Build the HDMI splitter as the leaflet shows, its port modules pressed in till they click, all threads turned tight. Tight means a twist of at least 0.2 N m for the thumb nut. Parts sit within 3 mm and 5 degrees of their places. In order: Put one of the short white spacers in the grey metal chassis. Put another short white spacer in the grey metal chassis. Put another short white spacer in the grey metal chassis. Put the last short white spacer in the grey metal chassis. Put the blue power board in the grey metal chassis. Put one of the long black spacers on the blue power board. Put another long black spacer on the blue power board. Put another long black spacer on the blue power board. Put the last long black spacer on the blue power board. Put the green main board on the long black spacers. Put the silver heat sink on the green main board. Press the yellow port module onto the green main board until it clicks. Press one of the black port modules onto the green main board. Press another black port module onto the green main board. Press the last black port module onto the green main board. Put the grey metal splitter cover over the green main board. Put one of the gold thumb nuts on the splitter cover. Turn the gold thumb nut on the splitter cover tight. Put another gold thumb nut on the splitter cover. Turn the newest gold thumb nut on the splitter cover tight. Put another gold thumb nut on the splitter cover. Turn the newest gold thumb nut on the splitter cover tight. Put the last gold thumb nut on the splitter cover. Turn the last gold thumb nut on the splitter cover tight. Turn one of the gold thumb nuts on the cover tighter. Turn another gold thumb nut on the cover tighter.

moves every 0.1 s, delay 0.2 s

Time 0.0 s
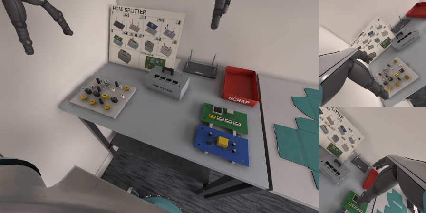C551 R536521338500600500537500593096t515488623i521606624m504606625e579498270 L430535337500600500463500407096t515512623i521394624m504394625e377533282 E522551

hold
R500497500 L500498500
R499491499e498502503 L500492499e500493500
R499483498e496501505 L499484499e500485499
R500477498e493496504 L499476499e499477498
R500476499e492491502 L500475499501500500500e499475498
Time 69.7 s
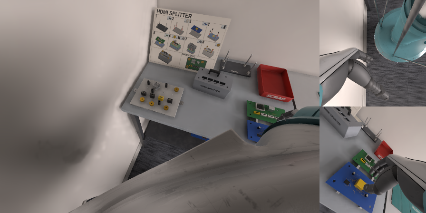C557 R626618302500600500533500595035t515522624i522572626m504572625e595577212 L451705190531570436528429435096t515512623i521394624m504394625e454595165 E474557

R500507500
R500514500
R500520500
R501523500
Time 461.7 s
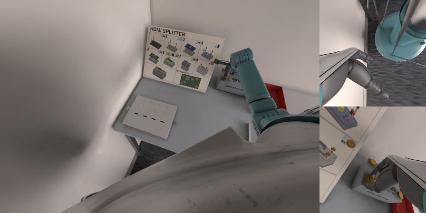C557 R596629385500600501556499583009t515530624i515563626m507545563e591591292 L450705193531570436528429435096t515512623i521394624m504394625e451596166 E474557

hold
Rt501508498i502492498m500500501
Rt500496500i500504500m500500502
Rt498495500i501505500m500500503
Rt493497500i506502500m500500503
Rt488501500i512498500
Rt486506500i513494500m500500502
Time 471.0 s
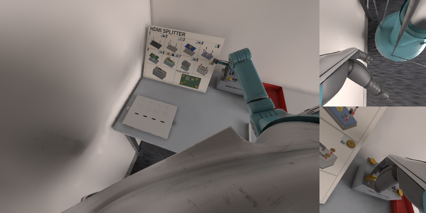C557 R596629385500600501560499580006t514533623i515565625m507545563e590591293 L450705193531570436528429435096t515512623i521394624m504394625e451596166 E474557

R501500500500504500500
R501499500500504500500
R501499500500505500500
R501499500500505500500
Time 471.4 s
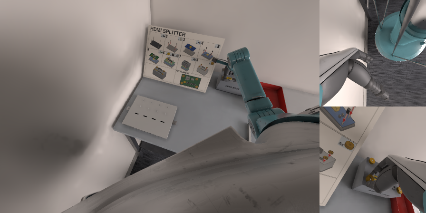C557 R596629385500600500564500577006t513533623i516565625m507545563e589592294 L450705193531570436528429435096t515512623i521394624m504394625e451596166 E474557

R501499500500504500500t511545472
R501499500499504500500
R501499499499504500500
R501499499500504500500
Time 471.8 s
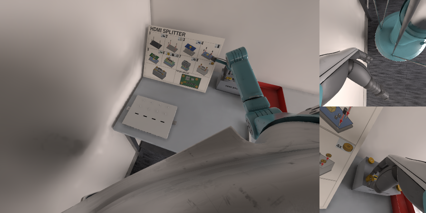C557 R596629385500600501569499573006t511533623i516564625m507545563e587592294 L450705193531570436528429435096t515512623i521394624m504394625e451596166 E474557

R502499499500505500500
R502499499499505500500
R501500499499505500500t513545472
R501500499500504500500
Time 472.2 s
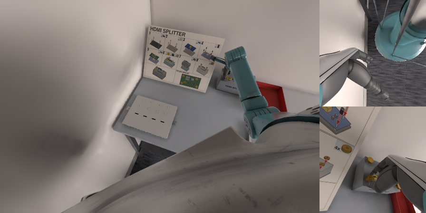C557 R596629385500600501572499569006t511533623i516565625m507545563e586592295 L450705192531570436528429435096t515512623i521394624m504394625e451596166 E474557

R502499499500504500500
R502499499499504500500t515545472
R501499499499504500500
hold
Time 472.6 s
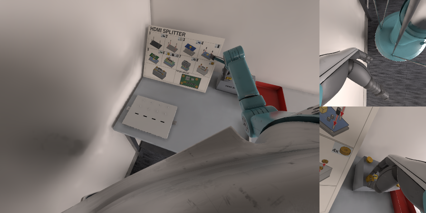C557 R596629385500600501577500564006t510533623i517564625m507545563e585592296 L450705193531570436528429435096t515512623i521394624m504394625e451596166 E474557

R502499499500502500500
R502499499500502500500t516545471i510452469
hold
R502499499499502500500
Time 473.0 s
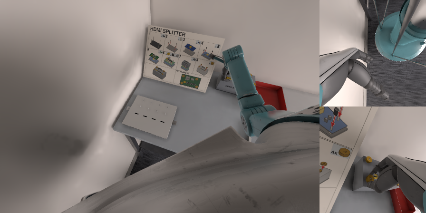C557 R596629385500600501578500562006t510533623i517564625m507545563e584592297 L450705193531570436528429435096t515512623i521394624m504394625e451596166 E474557

R502499499499503500500
Rt517546470
R501499499500502500500
R501499499500502500500
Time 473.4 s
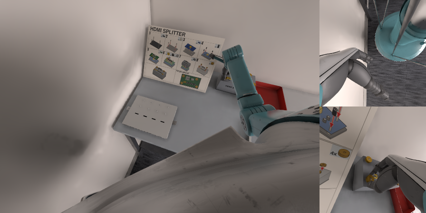C557 R596629385500600500580500560006t510533623i517564625m507545563e583592297 L450705193531570436528429435096t515512623i521394624m504394625e451596166 E474557

R502499499499503500500
Rt518546470
R500500500500499500500
R500500500501499500500
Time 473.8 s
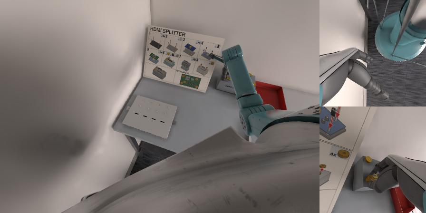C557 R596629385500600501580500559006t510533623i517564625m507545563e583592298 L450705193531570436528429435096t515512623i521394624m504394625e451596166 E474557

hold
Rt519546470i511453470
hold
Rt514533485i505466484
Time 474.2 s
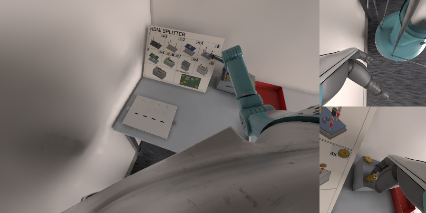C557 R595629385500600501580499560006t510533623i517564625m507545563e583592297 L450705193531570436528429435096t515512623i521394624m504394625e451596166 E474557

Rt504509498i501491498
Rt500499500i500501500
R500500499i500502500
Rt501499500i500502500
Rt501499500i500502500
Rt503491500i500506500m500499503
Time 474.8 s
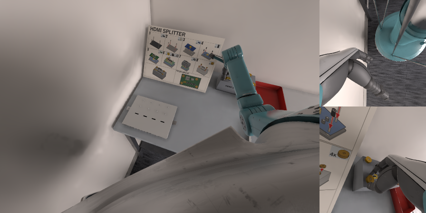C557 R596629385500600501580499560009t509531623i517566626m507545563e583592297 L450705193531570436528429435096t515512623i521394624m504394625e451596166 E474557

Rt504486500i499512499m500500506
Rt504490501i499509500m500500506
Rt503495501i499503500m500500506
Ri499498500m500499505
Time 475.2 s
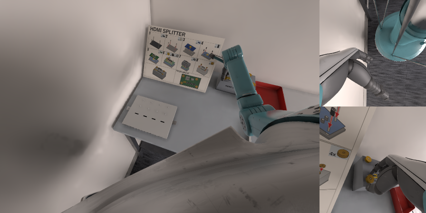C557 R596629385500600501580500559020t512523624i516573625m507544566e583592297 L450705193531570436528429435096t515512623i521394624m504394625e451596166 E474557

Rt501501500i499497500m500499504
Rt501501500i500498500
hold
Rm500500501
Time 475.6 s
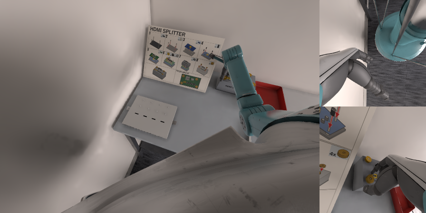C557 R596629385500600501580500559025t514519624i515575625m507543573e583592297 L450705193531570436528429435096t515512623i521394624m504394625e451596166 E474557

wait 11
R500500500500497500500
R500500500500493500500
R500500500500492500500
R500500500500492500500
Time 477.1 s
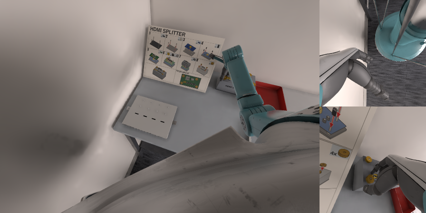C557 R596629385500600501579500562024t515519624i515574625m507543574e583592297 L450705193531570436528429435096t515512623i521394624m504394625e451596166 E474557

R500500500500492500500
R500500500500492500500
R500500500500492500500
R500499500500492500500
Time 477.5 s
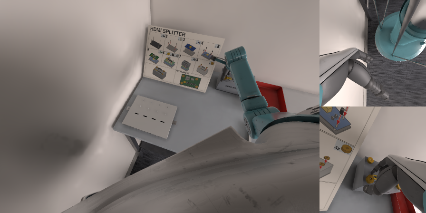C557 R596629385500600501572499570024t515519624i515574625m507543574e586592295 L450705193531570436528429435096t515512623i521394624m504394625e451596166 E474557

R500500500500492500500
R500500500500492500500
R500500500500492500500
R500500500500493500500
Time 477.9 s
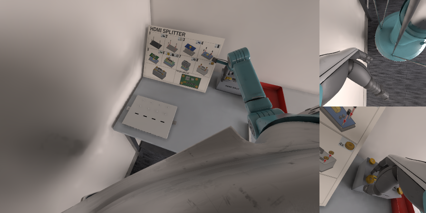C557 R596629385500600501562499579024t515519624i515574625m507543574e589592293 L450705193531570436528429435096t515512623i521394624m504394625e451596166 E474557

R500500500500496500500
hold
hold
R500490500t500497500i500503500
